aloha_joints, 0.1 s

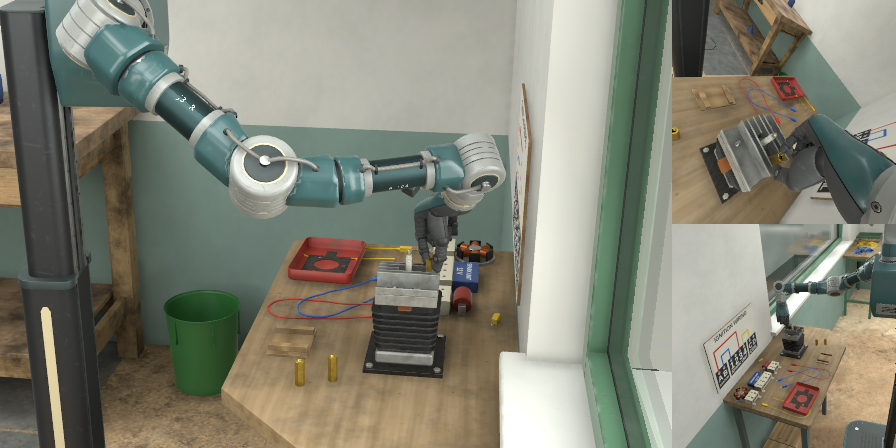R joints 51 24 -39 57 81 -99 -97, 575 -139 180, 0 1 -100, -43 90 0, 9, tips 15 29 124, 15 64 126, 6 43 74, -10 40 66, -21 39 60. Torso joints 876. Base. Camera 475 -1678 829, -3 93 -36, 100 4 0
[0.896, 0.427, -0.684, 0.994, 1.412, -1.721, -1.685, 0.10, 0.015, 0.029, 0.124, 0.015, 0.064, 0.126, 0.006, 0.043, 0.074, -0.010, 0.040, 0.066, -0.021, 0.039, 0.060, 0.876, 0.000, 0.000, 0.000]

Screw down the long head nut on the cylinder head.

[0.894, 0.427, -0.684, 0.997, 1.407, -1.713, -1.667, 0.02, 0.015, 0.033, 0.124, 0.016, 0.058, 0.126, 0.006, 0.044, 0.074, -0.010, 0.040, 0.066, -0.021, 0.039, 0.060, 0.876, 0.000, 0.000, 0.001]
